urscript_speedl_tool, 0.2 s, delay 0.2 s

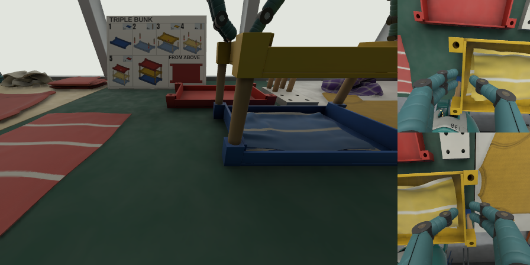R 318 -28 248, 0 100 -3, 100 0 1, 20, tips 0 -19 145, 12 18 147, -12 18 147. L 65 -27 247, 0 100 -3, 100 0 1, 20, tips 0 19 145, 12 -18 147, -12 -18 147. Base. Head 0 32. Camera 145, 0 53 85, 100 0 0

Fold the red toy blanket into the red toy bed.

speedl(in_tool([0.007, -0.078, -0.041, 0.02, 0.05, 0.54]), a=5) # right
rq_move(216) # right
set_thumb([0.000, 0.000, 0.000]) # right
set_index([0.000, 0.000, 0.000]) # right
set_middle([0.000, 0.000, 0.000]) # right
speedl(in_tool([0.018, -0.066, -0.037, -0.02, 0.04, -0.55]), a=5) # left
rq_move(213) # left
set_thumb([0.000, 0.000, 0.000]) # left
set_index([0.000, 0.000, 0.000]) # left
set_middle([0.000, 0.000, 0.000]) # left
set_base([0.000, 0.000, 0.00])
set_head([0.00, 0.00])
